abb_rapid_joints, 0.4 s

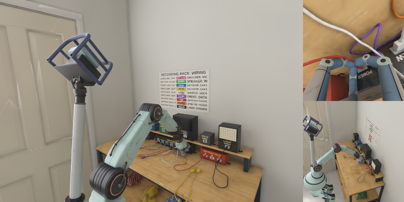R joints -7 38 83 -12 20 -10, 674 68 23, 49 0 -87, 78 43 45, 0, tips 0 -4 132, 11 5 132, -7 3 131. Torso joints 233. Base. Camera -325 -543 628, 72 68 -15, 68 -73 -5
MoveAbsJ [-6.7,38.5,82.8,-11.7,20.1,-9.5], vmax, fine, tool0;
g_MoveTo 0.0;
Set_thumb [0.0,-4.4,131.5];
Set_index [10.5,5.3,131.9];
Set_middle [-7.3,2.7,131.0];
Set_torso [232.6];
Set_base [0.0,0.0,0.0];

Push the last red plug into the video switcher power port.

MoveAbsJ [-6.7,37.5,84.6,-12.6,18.7,-8.4], vmax, fine, tool0;
g_MoveTo 28.5;
Set_thumb [0.0,-22.9,134.2];
Set_index [21.6,12.6,132.9];
Set_middle [-21.6,12.9,132.9];
Set_base [0.5,0.0,0.0];
